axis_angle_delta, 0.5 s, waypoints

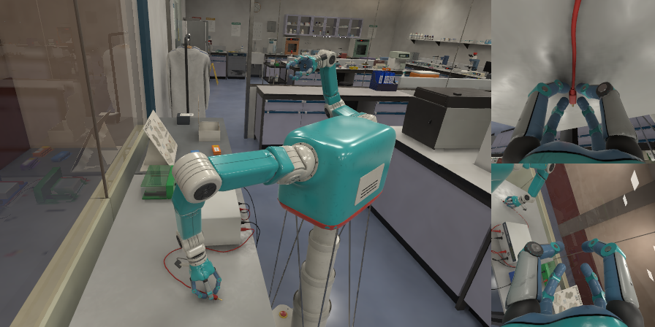R 338 -123 652, 13 97 -21, 95 -6 32, 39, tips 0 -27 123, 26 0 123, 0 26 123, -26 0 123. L 112 513 15, -29 -12 -95, 88 -42 -21, 21, tips 0 15 122, 16 0 122, 0 -19 123, -18 0 123. Base. Camera -463 975 813, 63 -66 -41, -71 -71 5

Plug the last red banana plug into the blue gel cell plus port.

right position: 0.0 0.1 0.0; gripper: 4.0; thumb: 0.0 0.0 0.0; index: 0.1 0.0 0.0; middle: 0.0 0.1 0.0; ring: -0.1 0.0 0.0
left position: -0.2 0.0 -0.2; rotation: -0.25 0.96 -0.13 0.3; gripper: 0.8; thumb: 0.0 -0.6 -0.1; index: -0.8 0.0 -0.2; middle: 0.0 0.9 -0.3; ring: 1.0 0.0 -0.3
base: 0.0 0.0 0.0
